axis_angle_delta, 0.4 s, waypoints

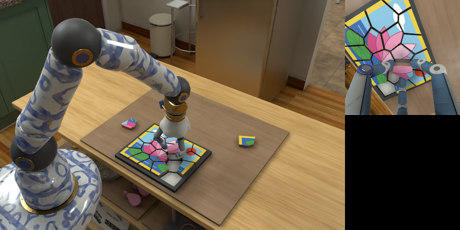R 403 -195 59, 9 13 -99, 55 -83 -5, 42, tips 0 -28 146, 25 14 146, -26 15 146. Base. Camera -230 -684 828, 62 48 -62, 60 -80 -2

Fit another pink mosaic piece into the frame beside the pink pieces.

position: 0.2 0.1 -1.6; gripper: 2.7; thumb: 0.0 0.8 -0.2; index: -1.1 -0.5 -0.4; middle: 1.2 -0.5 -0.4
base: 0.0 0.1 0.0
